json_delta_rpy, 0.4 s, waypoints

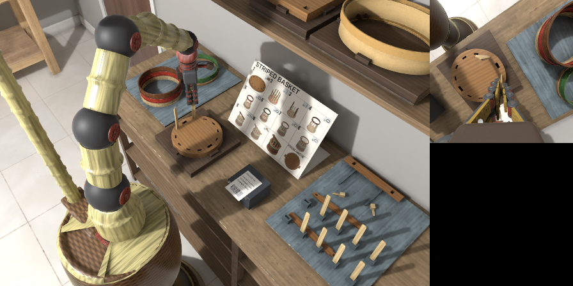R 553 215 172, 1 1 -100, 59 81 2, 4. Base. Camera -149 -652 1223, 44 47 -77, 70 -71 -3

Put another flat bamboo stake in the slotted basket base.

{"arm": {"position": {"x": -0.4, "y": -0.3, "z": 0.1}, "rotation": {"roll": 0.1, "pitch": -0.1, "yaw": 0.0}, "grip": 0.16}}
